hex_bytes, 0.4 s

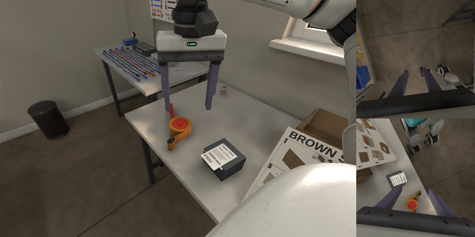R 25 241 342, 1 100 0, -100 1 -5, 91. L -416 242 -4, 0 100 0, 78 0 63, 49. Base. Head -38 40. Camera 579, 0 64 76, 100 0 0

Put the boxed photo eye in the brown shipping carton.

80080080080080080049D8008008008008008009E528D8037E8800800
